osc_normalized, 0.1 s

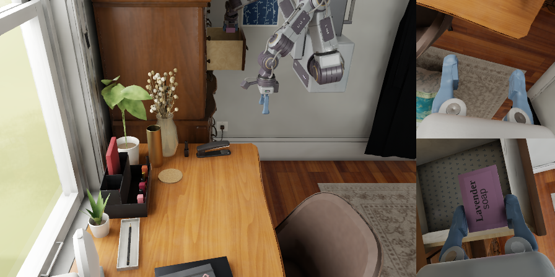R 348 -531 355, -1 -61 -79, -100 2 0, 50. L 281 274 258, 0 0 -100, 0 -100 0, 72. Base. Camera 525 1521 851, -2 -86 -51, -100 3 0

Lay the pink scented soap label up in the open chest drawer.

[0.000, 0.000, 0.000, 0.000, 0.000, 0.000, -0.29, 0.000, 0.000, 0.000, 0.000, 0.000, 0.000, -1.00, -0.005, -0.144, 0.000]
